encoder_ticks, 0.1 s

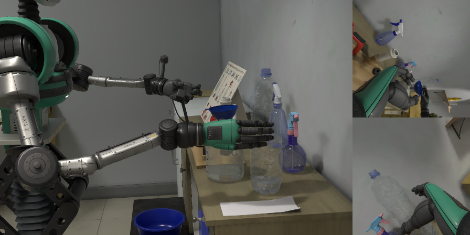R joints 10 28 -17 103 -35 -28 138, 617 -228 1048, 84 52 -17, 55 -82 19, 96, tips 15 -11 123, 21 106 124, 4 106 125, -12 107 122, -28 103 103. L joints 10 63 -24 115 137 -16 35, 483 137 1112, 13 -98 17, -93 -6 35, 35, tips 15 -22 124, 24 -72 126, 6 -71 126, -10 -40 66, -21 -39 59. Torso joints 339. Base. Camera 363 -1371 1331, 5 98 -21, 100 -6 -5
2167,2372,1857,3221,1648,1726,3623,96,15,-11,123,21,106,124,4,106,125,-12,107,122,-28,103,103,2161,2762,1779,3360,3602,1872,2443,35,15,-22,124,24,-72,126,6,-71,126,-10,-40,66,-21,-39,59,339,0,0,2048

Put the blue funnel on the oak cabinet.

2162,2496,1809,3317,1756,1670,3547,96,15,-12,123,21,106,124,4,105,126,-12,107,122,-28,105,102,2161,2761,1779,3359,3602,1871,2443,35,15,-23,124,24,-72,126,6,-71,125,-10,-40,66,-21,-39,59,340,0,0,2048
